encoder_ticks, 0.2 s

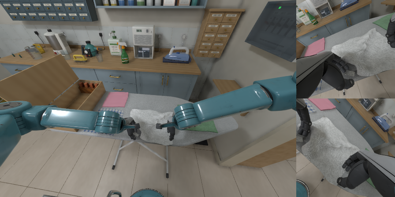R joints 106 24 -120 122 61 -67 106, 390 -79 925, -27 0 -96, 96 1 -27, 32, tips 15 23 124, 21 70 125, 4 70 125. L joints 75 45 -94 131 40 -78 109, 381 104 912, -17 -30 -94, -96 -18 23, 33, tips 15 -23 124, 21 -71 125, 4 -71 125. Torso joints 335. Base. Head 6 43. Camera 141 8 1396, 73 7 -68, 10 -99 0
3256,2327,678,3432,2743,1286,3249,32,15,23,124,21,70,125,4,70,125,2900,2561,975,3544,2498,1165,3291,33,15,-23,124,21,-71,125,4,-71,125,335,0,0,2048,2114,2538

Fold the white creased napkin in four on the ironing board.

3252,2318,663,3437,2726,1292,3271,32,15,23,124,21,71,125,4,70,125,2897,2561,973,3542,2493,1167,3291,34,15,-23,124,21,-71,125,4,-71,125,334,0,0,2048,2113,2538
